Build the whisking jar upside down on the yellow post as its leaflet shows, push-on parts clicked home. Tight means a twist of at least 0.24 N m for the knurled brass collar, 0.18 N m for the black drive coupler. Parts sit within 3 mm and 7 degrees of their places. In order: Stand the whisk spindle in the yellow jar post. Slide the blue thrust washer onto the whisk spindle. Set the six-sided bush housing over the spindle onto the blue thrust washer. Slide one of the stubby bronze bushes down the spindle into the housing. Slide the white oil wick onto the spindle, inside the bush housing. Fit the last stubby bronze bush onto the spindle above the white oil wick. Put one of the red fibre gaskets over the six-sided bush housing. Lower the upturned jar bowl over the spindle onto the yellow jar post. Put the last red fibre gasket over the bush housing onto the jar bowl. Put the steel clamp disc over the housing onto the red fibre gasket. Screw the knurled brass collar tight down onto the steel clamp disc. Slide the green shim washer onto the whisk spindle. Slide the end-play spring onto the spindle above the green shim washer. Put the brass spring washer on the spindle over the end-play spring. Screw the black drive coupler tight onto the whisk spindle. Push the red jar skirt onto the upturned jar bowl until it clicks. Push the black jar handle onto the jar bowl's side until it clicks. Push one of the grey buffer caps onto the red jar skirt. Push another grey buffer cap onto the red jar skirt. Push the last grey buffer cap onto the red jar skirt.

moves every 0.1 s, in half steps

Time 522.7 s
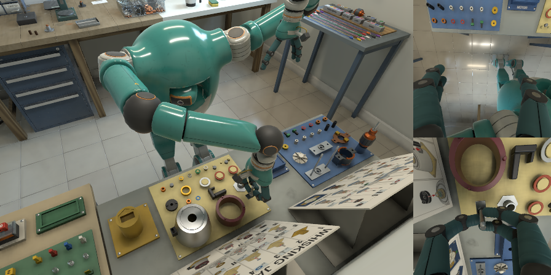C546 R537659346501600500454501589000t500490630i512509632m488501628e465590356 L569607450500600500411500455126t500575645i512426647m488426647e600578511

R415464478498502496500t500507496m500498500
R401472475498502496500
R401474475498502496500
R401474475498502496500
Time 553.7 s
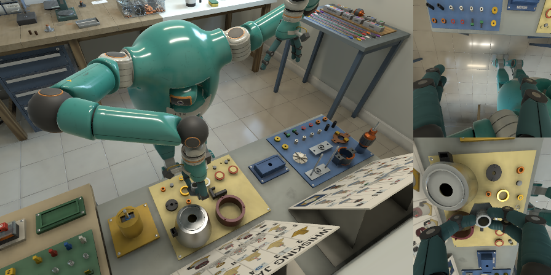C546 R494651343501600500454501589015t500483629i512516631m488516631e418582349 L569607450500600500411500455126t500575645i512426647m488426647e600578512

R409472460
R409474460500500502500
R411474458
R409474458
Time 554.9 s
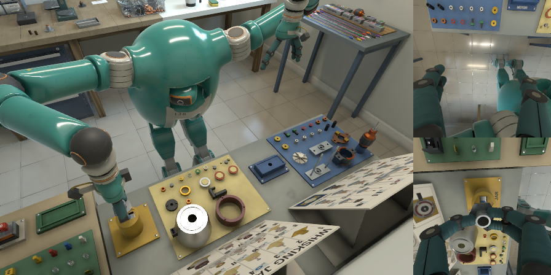C546 R447641323501600500454500589016t500483629i512515630m488516631e384582362 L569607450500600500411500455126t500575645i512426647m488426647e600577512

hold
hold
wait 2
R500508502504500502500e506496498
R500514506506500504500e510496496
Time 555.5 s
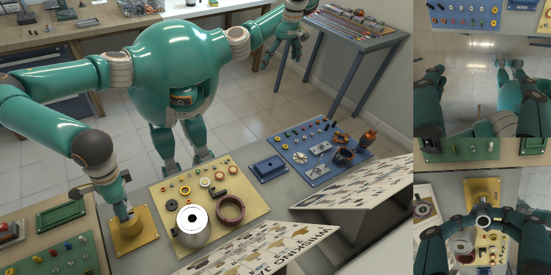C546 R447642323500600501454499589016t500483629i512515630m488516631e384582361 L569607450500600500411500455126t500575645i512426647m488426647e600577512

R502514504
R500510500502500502500
R498510500
R500512500
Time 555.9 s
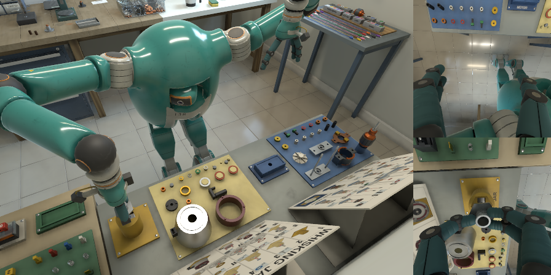C546 R447644324498600503454496589016t500483629i512515630m488516631e386582361 L569607450500600500411500455126t500575645i512426647m488426647e600578511

R500520500
R500530500
R500536502
R500536500
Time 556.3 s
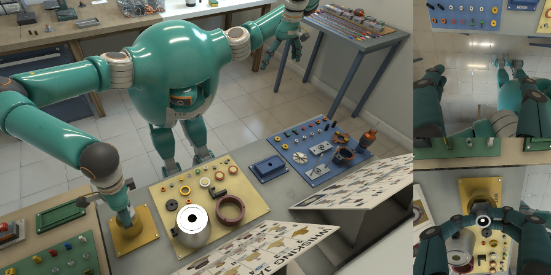C546 R447650324498600503454496589016t500483629i512515630m488516631e386584360 L569607450500600500411500455126t500575645i512426647m488426647e600578511

R500532500
R500522500
R500512502
hold
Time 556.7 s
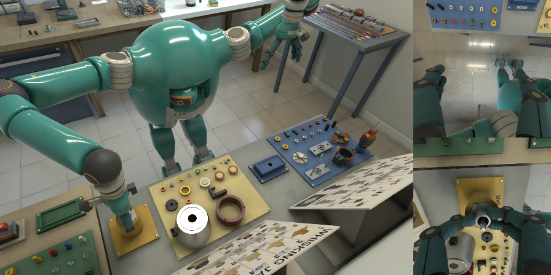C546 R447655324498600503454497589016t500483629i512515630m488515630e386585359 L569607450500600500411500455126t500575645i512426647m488426647e600578511

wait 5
Rt500502499i500497498m500497498
Rt500499500i500499500m500499500
Rt500498500i500502500m500502500
Rt500497500i500503500m500503500
Ri500503500m500503500
hold
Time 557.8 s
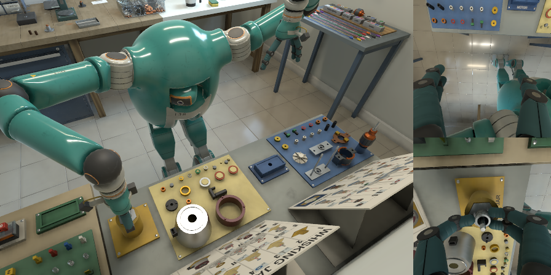C546 R447655324498600503454497589020t500480629i512517630m488517631e386585359 L569607450500600500411500455126t500575645i512426647m488426647e600578511

Rm500502500
Ri500501500
R500488498
R500468498
R500450502t500502500i500499500m500499500
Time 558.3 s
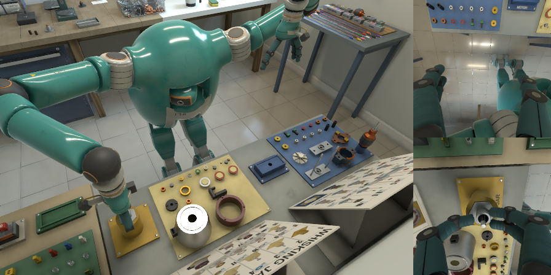C546 R447653324498600503454497589023t500479629i512519631m488519631e386584360 L569607450500600500411500455126t500575645i512426647m488426647e600578511

R502440506t500504499i500497499m500497499
R513458524500492498500t500502500i500499500m500499500
R529494549500480498500
R538528567498474498500e506496498
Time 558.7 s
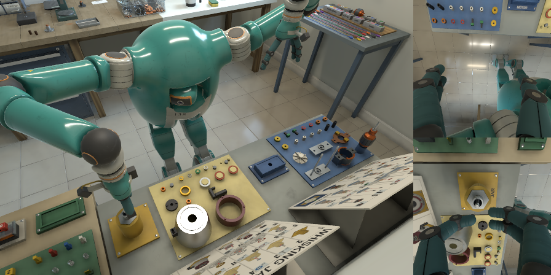C546 R451644329499600503448497585019t500482629i512518630m488518630e385582361 L569607450500600500411500455126t500575645i512426647m488426647e600578511

R540546573498472498500
R540554571500472498500
R540558569500474498500
R540556569500474498500
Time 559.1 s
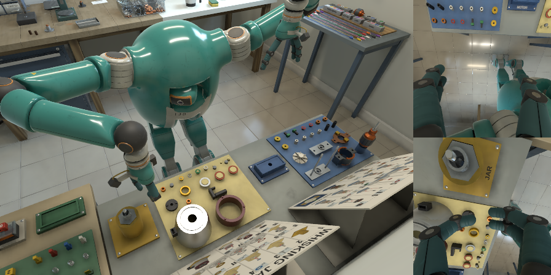C546 R459655344500600501432499573019t500481629i512518630m488518630e388584358 L569607450500600500411500455126t500575645i512426647m488426647e600578511

R538556571500474498500
R532552557500480498500
R519546534500488498500
R508532514500494498500e514504494
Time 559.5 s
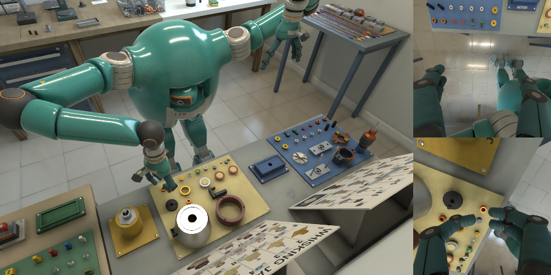C546 R466667356500600500422500562019t500481629i512518630m488518630e395588354 L569607450500600500411500455126t500575645i512426647m488426647e600578511

R502514504e506498498 Le500500500
hold
hold
hold
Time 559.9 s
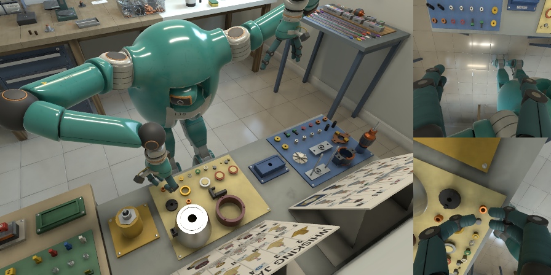C546 R467668356501600500421500561019t500481629i512518630m488518630e396587354 L569607450500600500411500455126t500575645i512426647m488426647e600578511

hold
hold
hold
R502516498
R502532496498500502500
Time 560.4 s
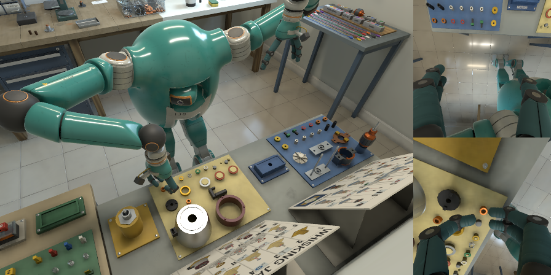C546 R467670356501600500421500562019t500481629i512518630m488518630e396588353 L569607450500600500411500455126t500575645i512426647m488426647e600578511

R502536496
R500530500
R500518500
hold
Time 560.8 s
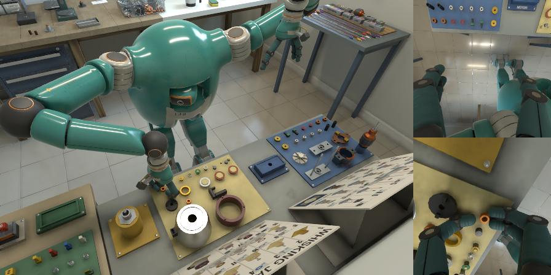C546 R467676356500600500421500562019t500481629i512518630m488518630e398591352 L569607450500600500411500455126t500575645i512426647m488426647e600578511

hold
hold
R500502500
hold
Rt500499500
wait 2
Rt500504500i500495500m500495500
R500502500
Rt500504500
Rt500503500i500495500m500496500
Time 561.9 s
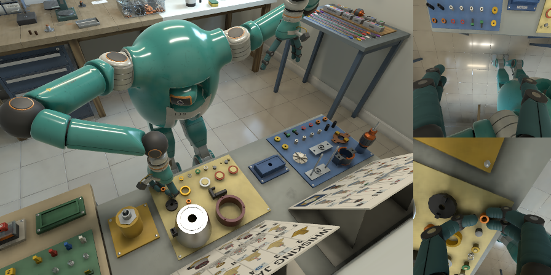C546 R467676356500600500421500561012t500485629i512514630m488514630e398591352 L569607450500600500411500455126t500575645i512426647m488426647e600578511

Rt500503501m500496501
Ri500496501m500496501
Rt500498500i500500501m500496500
Rt500500499i500499500m500500499
